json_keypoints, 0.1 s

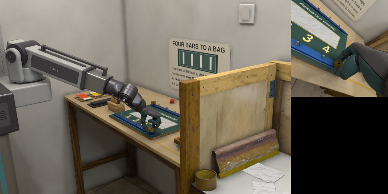R 465 -438 39, 1 1 -100, 99 -13 0, 21, tips 16 28 122, 24 64 123, 6 63 123, -8 29 64, -17 31 56. Base. Camera -359 -1633 645, 53 79 -29, 82 -57 -4
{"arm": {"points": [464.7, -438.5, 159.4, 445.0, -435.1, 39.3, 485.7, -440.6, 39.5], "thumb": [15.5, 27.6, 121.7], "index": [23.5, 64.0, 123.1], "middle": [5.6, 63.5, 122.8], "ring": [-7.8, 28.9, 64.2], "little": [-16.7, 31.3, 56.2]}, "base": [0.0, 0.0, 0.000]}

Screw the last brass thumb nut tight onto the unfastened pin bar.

{"arm": {"points": [465.1, -438.8, 158.5, 452.1, -434.7, 38.6, 477.8, -441.5, 38.5], "thumb": [18.8, 49.0, 113.8], "index": [21.4, 50.1, 120.1], "middle": [5.3, 53.0, 118.9], "ring": [-8.1, 29.3, 62.6], "little": [-16.2, 31.2, 57.1]}, "base": [-0.1, 0.0, 0.000]}
